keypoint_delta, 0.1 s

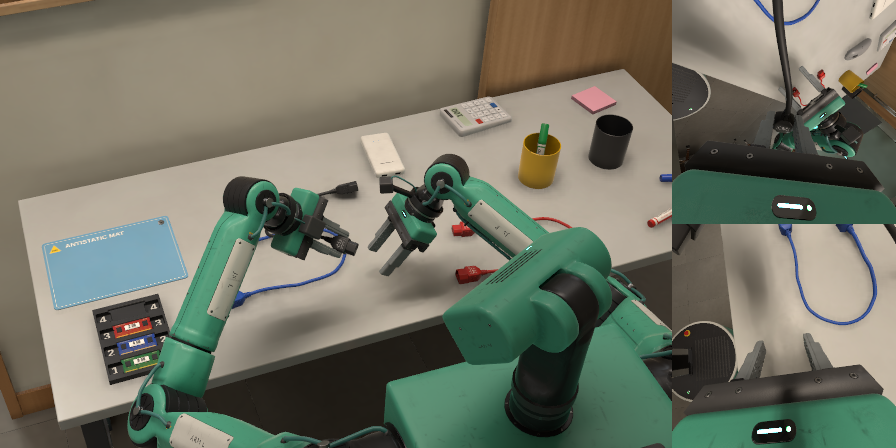R 96 1272 1263, -54 83 -16, -31 -1 95, 56. L 12 1167 1195, 68 70 24, 36 -60 71, 27. Base. Camera 1349, 1 68 73, 100 -1 0

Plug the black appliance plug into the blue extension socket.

R447499495503500496499500495 L447485484499508479516478523 B500500500
